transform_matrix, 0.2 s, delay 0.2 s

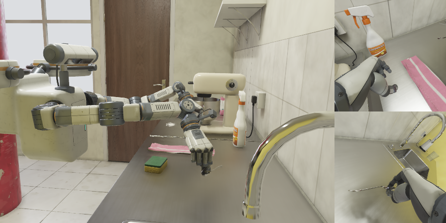R 633 -207 968, 10 -3 -100, 45 -89 7, 0, tips 14 41 122, 17 53 124, 7 45 63, -10 43 56, -22 42 51. L 581 268 1008, -6 -44 -90, -99 11 1, 24, tips 15 -19 124, 15 -74 125, 6 -43 74, -10 -40 66, -21 -39 60. Camera 610 -1075 1333, -12 97 -19, 99 13 2
right matrix: 0.890 0.446 0.095 0.633 0.450 -0.893 -0.030 -0.207 0.072 0.069 -0.995 0.968; gripper: 0.000; thumb: 0.014 0.041 0.122; index: 0.017 0.053 0.124; middle: 0.007 0.045 0.063; ring: -0.010 0.043 0.056; little: -0.022 0.042 0.051
left matrix: -0.094 -0.994 -0.063 0.581 -0.892 0.112 -0.439 0.268 0.443 0.015 -0.896 1.008; gripper: 0.024; thumb: 0.015 -0.019 0.124; index: 0.015 -0.074 0.125; middle: 0.006 -0.043 0.074; ring: -0.010 -0.040 0.066; little: -0.021 -0.039 0.060

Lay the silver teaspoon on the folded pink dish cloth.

right matrix: 0.870 0.484 0.096 0.630 0.488 -0.872 -0.026 -0.199 0.071 0.069 -0.995 0.972; thumb: 0.020 0.063 0.112; index: 0.021 0.031 0.113; little: -0.021 0.042 0.052
left gripper: 0.025; middle: 0.006 -0.043 0.073
